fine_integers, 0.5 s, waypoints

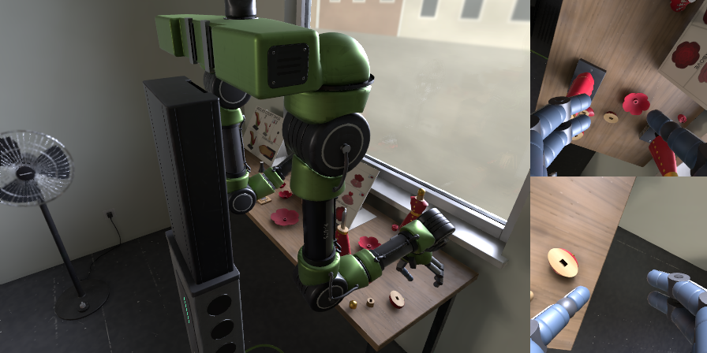R 487 -248 974, 37 -20 -91, 46 -81 36, 57, tips 0 -38 146, 12 36 146, -12 36 146. L 477 180 1076, 7 -16 -99, 91 42 0, 55, tips 0 37 145, 12 -35 147, -12 -35 147. Base. Camera -261 -643 1737, 41 77 -49, 88 -48 -2
48695,-24752,97353,27008,7749,4406,5682,0,-3767,14569,1152,3623,14641,-1151,3627,14647,47718,17951,107568,16092,25246,-1409,5502,0,3679,14537,1151,-3536,14668,-1151,-3529,14693,0,0,0

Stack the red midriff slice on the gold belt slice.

51668,-16713,94188,20686,18020,5281,5726,0,-3794,14571,1151,3658,14645,-1151,3616,14652,47700,17947,107575,16092,25243,-1410,5538,0,3660,14574,1152,-3489,14672,-1151,-3483,14697,9,-7,1
